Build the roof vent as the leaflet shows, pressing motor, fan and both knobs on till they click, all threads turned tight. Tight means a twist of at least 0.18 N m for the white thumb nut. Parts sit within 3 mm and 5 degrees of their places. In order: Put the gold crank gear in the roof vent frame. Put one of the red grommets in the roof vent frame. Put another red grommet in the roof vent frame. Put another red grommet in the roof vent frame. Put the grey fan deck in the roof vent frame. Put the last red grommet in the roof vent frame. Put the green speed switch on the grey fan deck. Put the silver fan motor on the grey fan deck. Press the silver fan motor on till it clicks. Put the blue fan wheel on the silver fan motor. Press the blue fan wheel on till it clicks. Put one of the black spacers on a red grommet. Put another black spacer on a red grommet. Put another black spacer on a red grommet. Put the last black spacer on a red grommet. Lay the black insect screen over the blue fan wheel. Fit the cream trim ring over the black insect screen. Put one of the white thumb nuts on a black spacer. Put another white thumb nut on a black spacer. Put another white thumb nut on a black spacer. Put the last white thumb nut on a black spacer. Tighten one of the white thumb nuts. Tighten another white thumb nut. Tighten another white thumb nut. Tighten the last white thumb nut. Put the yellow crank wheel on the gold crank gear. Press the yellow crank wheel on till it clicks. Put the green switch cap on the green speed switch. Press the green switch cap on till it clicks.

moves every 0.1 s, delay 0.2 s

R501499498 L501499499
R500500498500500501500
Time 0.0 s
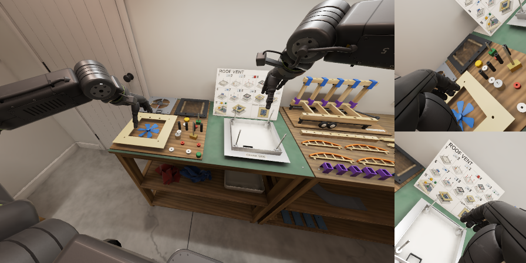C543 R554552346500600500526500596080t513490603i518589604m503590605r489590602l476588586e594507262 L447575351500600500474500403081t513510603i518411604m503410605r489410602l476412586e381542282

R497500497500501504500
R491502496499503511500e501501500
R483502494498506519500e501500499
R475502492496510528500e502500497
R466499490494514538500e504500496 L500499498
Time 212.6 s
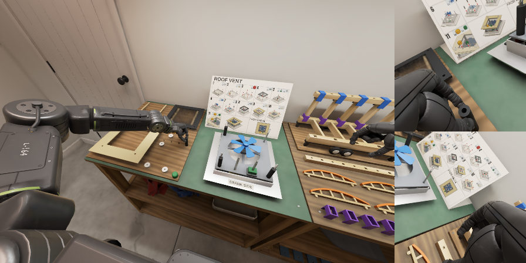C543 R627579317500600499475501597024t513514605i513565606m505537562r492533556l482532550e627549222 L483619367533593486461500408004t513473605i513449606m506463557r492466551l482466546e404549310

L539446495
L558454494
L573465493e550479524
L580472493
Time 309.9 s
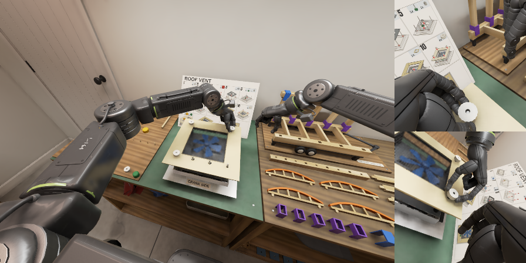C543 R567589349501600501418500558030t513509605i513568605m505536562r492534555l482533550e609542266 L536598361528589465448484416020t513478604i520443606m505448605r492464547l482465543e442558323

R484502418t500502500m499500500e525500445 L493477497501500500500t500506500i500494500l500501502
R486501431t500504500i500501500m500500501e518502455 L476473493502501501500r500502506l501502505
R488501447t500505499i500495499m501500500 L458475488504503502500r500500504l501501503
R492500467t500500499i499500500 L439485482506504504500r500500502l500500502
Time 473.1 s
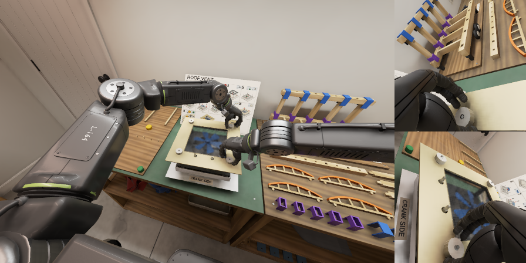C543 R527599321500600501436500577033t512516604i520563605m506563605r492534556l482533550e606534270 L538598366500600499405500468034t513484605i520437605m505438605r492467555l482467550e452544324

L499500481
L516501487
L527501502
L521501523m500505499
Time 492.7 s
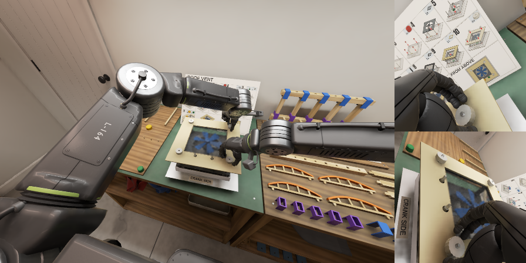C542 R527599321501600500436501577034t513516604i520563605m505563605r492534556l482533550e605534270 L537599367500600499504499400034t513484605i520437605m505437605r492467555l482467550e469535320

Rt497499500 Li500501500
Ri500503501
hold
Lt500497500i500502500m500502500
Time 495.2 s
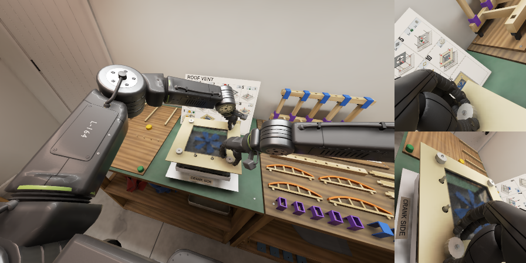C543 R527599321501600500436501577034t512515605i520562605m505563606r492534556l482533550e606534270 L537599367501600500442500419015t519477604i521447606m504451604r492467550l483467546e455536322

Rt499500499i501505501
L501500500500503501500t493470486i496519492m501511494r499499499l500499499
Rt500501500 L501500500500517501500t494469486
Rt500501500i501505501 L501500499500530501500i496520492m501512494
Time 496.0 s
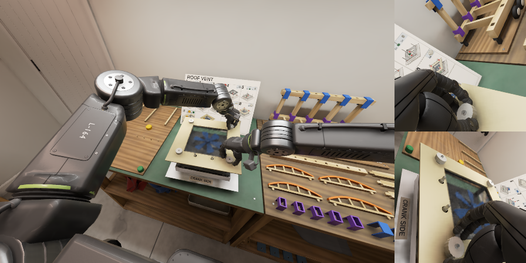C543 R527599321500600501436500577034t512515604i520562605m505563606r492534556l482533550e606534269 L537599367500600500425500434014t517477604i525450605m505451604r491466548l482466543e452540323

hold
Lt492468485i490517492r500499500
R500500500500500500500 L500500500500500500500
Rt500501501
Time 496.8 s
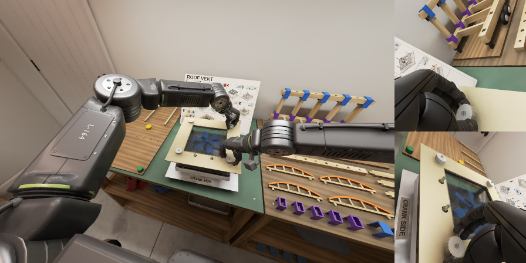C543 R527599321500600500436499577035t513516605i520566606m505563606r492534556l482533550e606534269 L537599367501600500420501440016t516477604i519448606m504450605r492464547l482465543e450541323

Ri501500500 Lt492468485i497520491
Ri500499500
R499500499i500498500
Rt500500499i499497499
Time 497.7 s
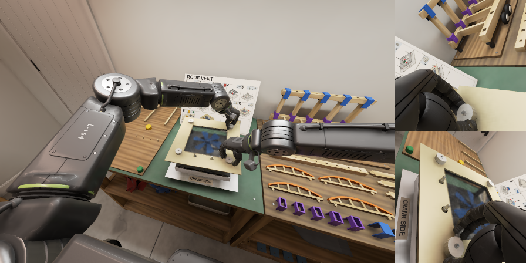C543 R527599320500600500436500577036t512515604i520564606m505564606r492534556l482533550e606534269 L537599367501600500421501439017t515478604i515447606m504451604r492464547l482465543e450541323

L499500499500486500500t500501500i498498500m500497500
L499500499500487500500t499501500i499497500m500497500
L499497500500489500500t499505500i500492500m501490501r500500501l500500501
R500502499499500498500 L499486500500493500500t498508500i502487500m501488501r500501503l500501503
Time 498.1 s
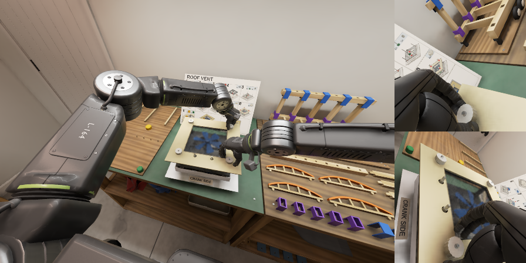C543 R527599320500600500436500577040t512513604i520565605m505566606r492534556l482533550e606534269 L537599367500600499430500428022t516481605i514444605m504448604r492464547l482465543e452538322

R501500499 L499471500t498505500i504491500r500503504l501502504
R502490499498500498500 L496452500t498502500i503497500r500501505l501501504e497478494
R510481499499501498500 L486444503500499500500i504501500m501498500l500500503
R528476500500503499500 L466454509500498500500r500500502l500500503
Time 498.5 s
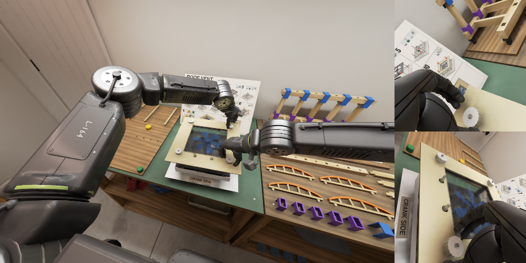C543 R527599320501600500436501577040t512513604i520566605m505566606r492534556l482533550e605534269 L537594367500600499435500424039t514487605i517434606m505437605r492466551l482467546e452536322

R548478500500506499500 L445473515500497500500r500500502
R564481501500508500500 L430496520500497500500e447502496
R574484501500508500500e533508449 L422512523500497500500r500500502l500500501e444510495
R579484502500509500500e530510448 L420521524500497500500e445515494
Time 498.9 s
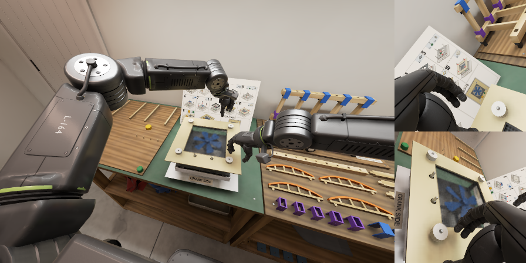C543 R536592321502600499439502579040t512513604i520566605m505566606r492534556l482533550e609532263 L526581370500600500436500423038t513486605i520435606m505436605r492466554l482467549e445530320

R581484501500509500500e525512450 L420524524500497501500e447519492
R582484501500509499500e521513454 L420525524500496501500e452520490
R582485501500509499500e516514459 L419525524500496501500e455522489
R582485501500509499500e512513465 L419526523500496500500e459522488
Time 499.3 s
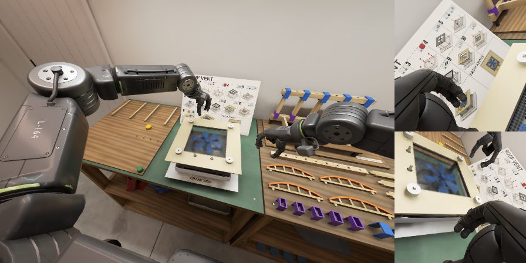C543 R563587322501600499448501585040t512513604i520566605m505566606r492534556l482533550e621536243 L499588379500600500439500421038t513486605i520435606m505435605r492466555l482467550e423535317

R582485501500509499500e509512470 L419526524500496500500e463522487
R582485501500509499500e507510476 L419526524e469520487
R581485501500509499500e504507482 L420526524500497500500e473522489
R577485501500509499500 L420525523500497501500e478523490
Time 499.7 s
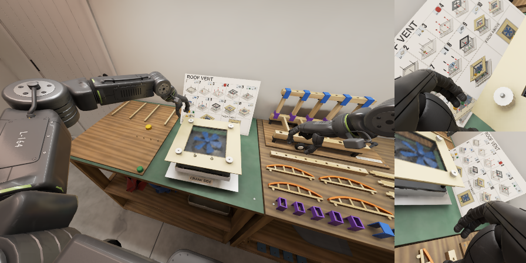C543 R589582322501600499456502590040t512513604i520566605m505566606r492534556l482533550e625540232 L474596387501600499443500418038t513486605i520435606m505435605r492466555l482467550e410541313

R570486501500508499500 L420525523500496501500e483523492
R557489501500506499500 L419525524500496501500e489521494
R542491500500505499500 L420525523500496500500
R525495500 L424525522501497500500
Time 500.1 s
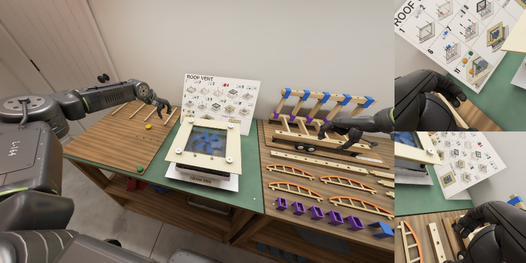C543 R609578323501600499463502593040t512513604i520566605m505566606r492534556l482533550e625541229 L452603394500600499445499417038t513486605i520435606m505435605r492466555l482467550e405547310

L434525519501497500500
L453527513
L472526507
L488519502
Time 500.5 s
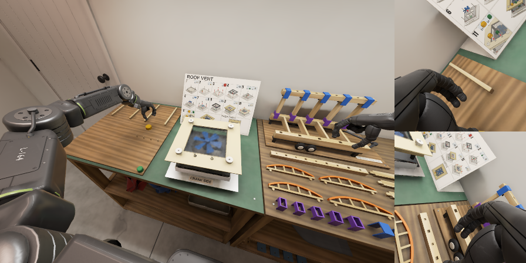C543 R618577323502600499466502594040t512513604i520566605m505566606r492534556l482533550e625541228 L430611401501600499448500415038t513486605i520435606m505435605r492466555l482467550e404554310

hold
hold
hold
hold
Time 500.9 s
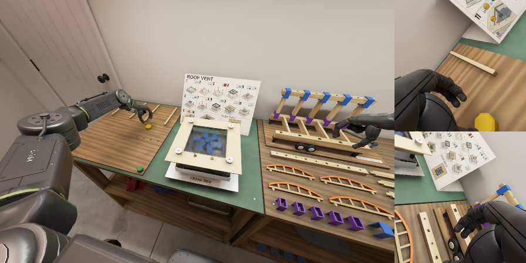C543 R618577323502600499466502594040t512513604i520566605m505566606r492534556l482533550e625541228 L425617402501600499449500414038t513486605i520435606m505435605r492466555l482467550e405558311

hold
hold
L501498498
L501497497
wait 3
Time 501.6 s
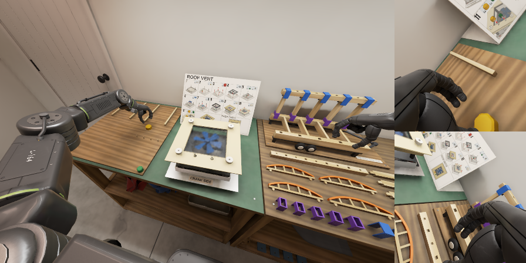C543 R618577323502600499466502594040t512513604i520566605m505566606r492534556l482533550e625541228 L425617402500600500448500414038t513486605i520435606m505435605r492466555l482467550e405558311

hold
L499511498500499500500t499502500i500498500m500497500
L498523497
L498533496500499501500
L499534496t500501500
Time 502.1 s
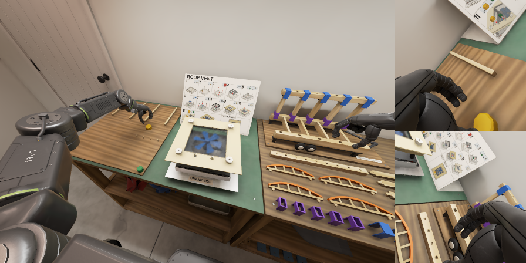C543 R618577323502600499466502594040t512513604i520566605m505566606r492534556l482533550e625541229 L425618402500600500449500414040t513487605i520434606m506434605r492466555l482467550e405558310

L499525497
hold
hold
hold
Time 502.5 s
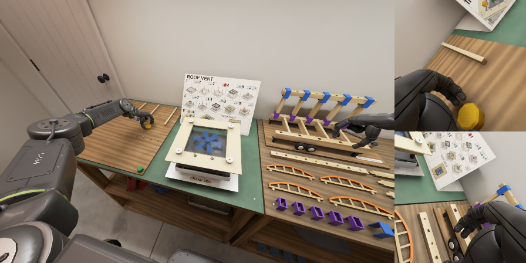C543 R618577323502600499466502594040t512513604i520566605m505566606r492534556l482533550e625541228 L424627401500600499449499414043t513488605i520433606m506433605r492466555l482467550e406563311

hold
L501500499501500500500t500497500i500503500m500503500
Lt500495500i500505500m500505500
L501501498501500499500t500495500i500505500m500505500
Lt500495500i500506500m500505500
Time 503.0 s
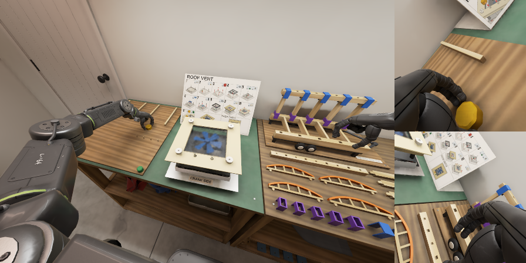C543 R618577323502600499466502594040t512513604i520566605m505566606r492534556l482533550e625541228 L424628401500600500449500414040t513487605i520434606m505434606r492466555l482467550e406564311

L500501498t500495500i500506500m500506500
L500501499t500501500i500501500m500506500
Lt500497499i500502499m500501499
Lt501492499i500504499m500502499r500500499l500500499
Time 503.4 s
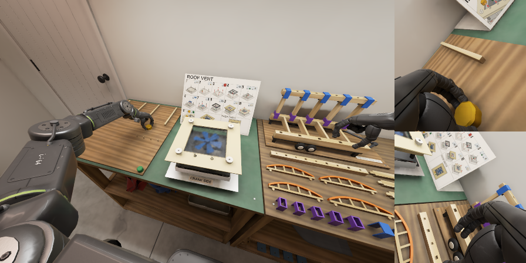C543 R618577323502600499466502594040t512513604i520566605m505566606r492534556l482533550e625541229 L425629401500600500449501414031t512484605i520440606m506440606r492466555l482467550e406564311

Lt501486497i499506498m500503498r500500497l501500498
Li499506499
Li499507499m500505499l501500498
Lr500500498l501500498
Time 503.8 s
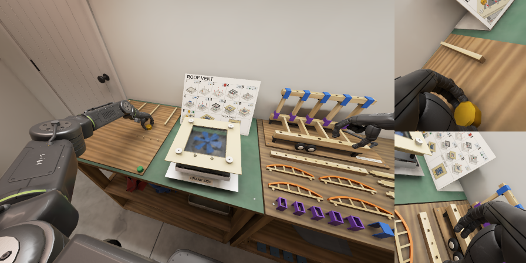C543 R618577323502600499466502594040t512513604i520566605m505566606r492534556l482533550e625541229 L425629401500600500449501414030t513482604i520440605m506440605r492466553l482467548e406565311

Lr500500498
Lr500500498l500500498
L500498498
L502489496r500500498l500500498e497490500
L506479492500501500500
L518469480500505500500
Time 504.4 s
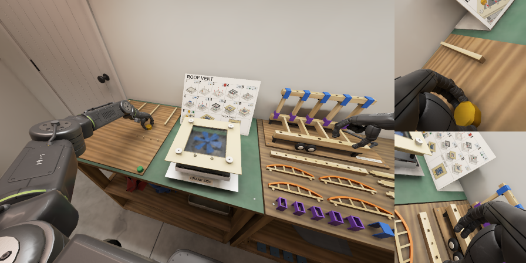C543 R618577323502600499466502594040t512513604i520566605m505566606r492534556l482533550e625541229 L425629401500600500449501414030t513482604i520441606m506440605r492467550l482467546e406565311

L531465466500509500500r500499498l500499499
L543464453500513500500
L550463446500515500500
L554462443500516500500
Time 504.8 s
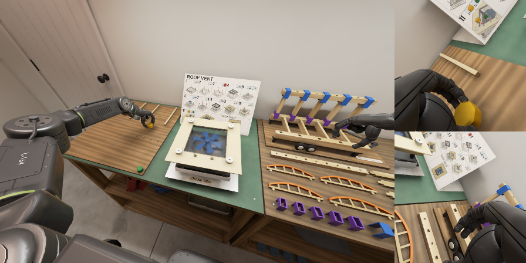C543 R618577323502600499466502594040t512513604i520566605m505566606r492534556l482533550e625541228 L432619393500600501443501418030t513482604i520441606m506440605r492466548l482466544e398556305

L555462442499516500500r499499499l500499499e484482483
L555462441499516500500e487484485
L555462441499517500500e492485490
L554463441499517500500e495488493
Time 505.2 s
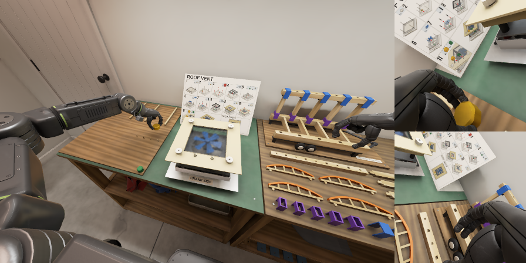C543 R618577323502600499466502594040t512513604i520566605m505566606r492534556l482533550e625541229 L447609378500600501432501427030t513482604i520441606m506440605r492465547l482465543e393552300

L555462441499517499500e500487498
L554462441499516499500
L554462441499516499500
L554462442499516500500
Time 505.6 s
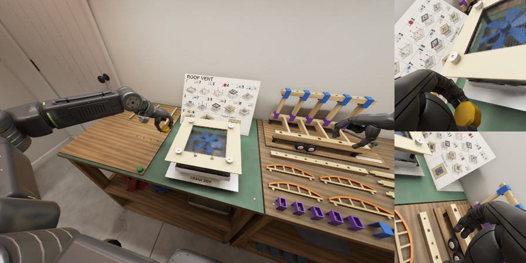C543 R618577323502600499466502594040t512513604i520566605m505566606r492534556l482533550e625541229 L466596358500600501419500441030t513482604i520441606m506440605r491465547l482465543e390546297

L555463442499517500500
L555465441499517500500
L554471442499517500500e526477519
L546494450499514500500
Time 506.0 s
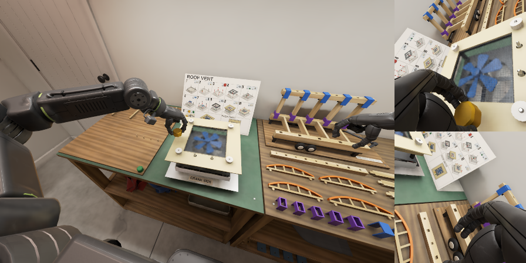C543 R618577323502600499466502594040t512513604i520566605m505566606r492534556l482533550e625541229 L483585341500600501410500456030t513482604i520441606m506440605r491465547l482465543e394542300

L535519462499511500500
L521535476
L510536487
L503525494
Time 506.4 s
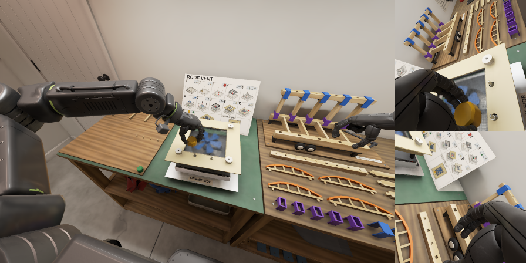C543 R618577323502600499466502594040t512513604i520566605m505566606r492534556l482533550e625541229 L494585329499600500406499467030t513482604i520441606m506440605r491465547l482465543e399538304

hold
hold
hold
hold
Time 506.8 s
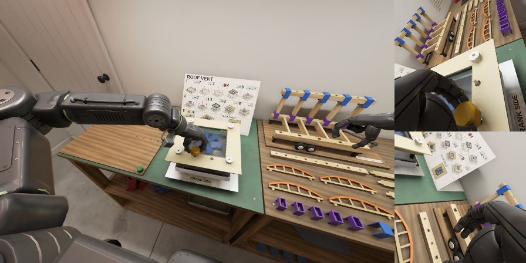C543 R618577323502600499466502594040t512513604i520566605m505566606r492534556l482533550e625541229 L496593327499600500405499469030t513482604i520441606m506440605r491465547l482465543e401541306

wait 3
L498499500
hold
L498500500
hold
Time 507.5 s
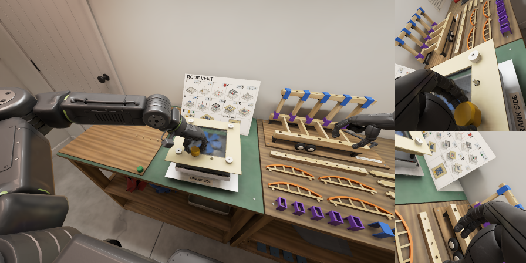C543 R618577323502600499466502594040t512513604i520566605m505566606r492534556l482533550e625541229 L496593327500600500405499469030t513482604i520441606m506440605r491465547l482465543e401541307

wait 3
L499499498501500499500t502488498m499506498r500499500
L499500497502500499500
L499502497
L499504498
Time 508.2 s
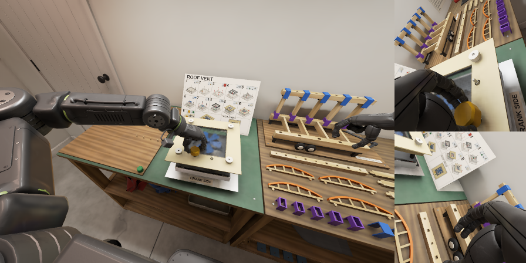C543 R618577323502600499466502594040t512513604i520566605m505566606r492534556l482533550e625541229 L496593327500600500405500469030t513482604i520441606m505440605r491465547l482465543e400542306

L499505499501500500500
L499505499
L499505499
L499504499
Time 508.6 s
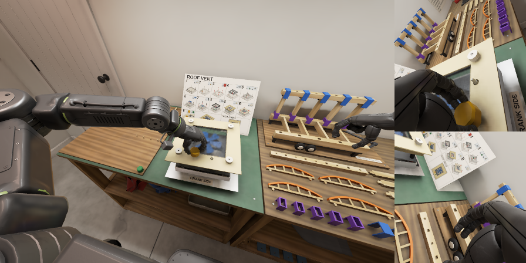C543 R618577323502600499466502594040t512513604i520566605m505566606r492534556l482533550e625541229 L496594326500600501405501469029t513483604i520441606m505440605r491464547l482465543e400542306

hold
hold
hold
hold
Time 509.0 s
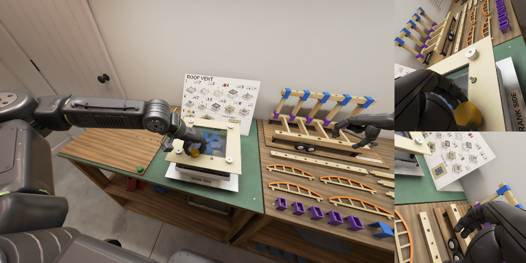C543 R618577323502600499466502594040t512513604i520566605m505566606r492534556l482533550e625541229 L496596326500600502405501469029t513483604i520441606m505440605r491464547l482465543e400543306

Lt500494499i500504499m500502499
L500499499t499500500i500501500m500501500
L500498499t500501500i500499500m500499500
L500497499t500501500i500498500m500498500
L499493499t501502500i500497500m500497500
